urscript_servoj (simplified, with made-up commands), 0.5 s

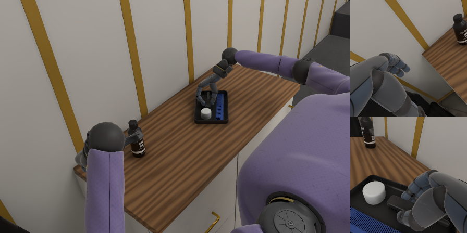R joints 83 39 -69 57 113 -67 -17, 639 -244 24, -32 40 -86, 81 58 -3, 18, tips 17 21 105, 26 55 106, 7 55 106. L joints 112 72 -72 113 81 -88 41, 503 360 225, 0 0 -100, -100 0 0, 83, tips 17 11 104, 26 -92 107, 7 -92 107. Torso joints 265. Camera -34 627 822, 55 -56 -62, -75 -65 -8
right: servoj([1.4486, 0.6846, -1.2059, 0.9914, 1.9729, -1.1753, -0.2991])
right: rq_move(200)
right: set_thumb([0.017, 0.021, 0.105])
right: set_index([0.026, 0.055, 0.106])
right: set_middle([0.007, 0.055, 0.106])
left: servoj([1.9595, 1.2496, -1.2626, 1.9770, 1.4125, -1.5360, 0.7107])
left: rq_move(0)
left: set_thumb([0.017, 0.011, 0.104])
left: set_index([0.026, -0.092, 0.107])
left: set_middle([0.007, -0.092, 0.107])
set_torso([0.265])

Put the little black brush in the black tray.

right: servoj([1.4880, 0.7041, -1.1961, 1.0339, 1.9626, -1.2085, -0.2424])
right: rq_move(148)
right: set_thumb([0.017, 0.014, 0.105])
right: set_index([0.026, 0.064, 0.106])
right: set_middle([0.007, 0.065, 0.106])
left: servoj([1.9600, 1.2506, -1.2620, 1.9782, 1.4131, -1.5366, 0.7109])
